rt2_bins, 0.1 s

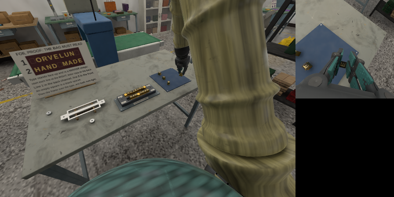R 704 -524 104, 28 -42 -86, -83 -56 1, 19. Base. Camera 125 -28 542, 65 -25 -72, -36 -93 0

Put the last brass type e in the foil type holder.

0 126 148 128 128 128 159 254 128 128 128
